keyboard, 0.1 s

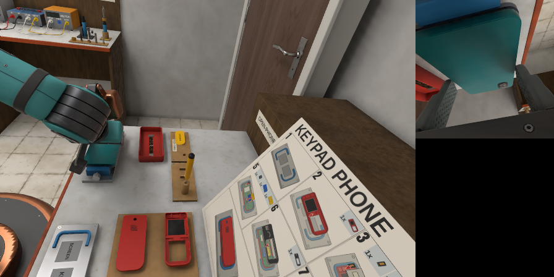R -219 401 502, -11 75 65, -99 -1 -16, 74. Camera 450, 9 57 82, 99 -15 0

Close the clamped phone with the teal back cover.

> f3 x10
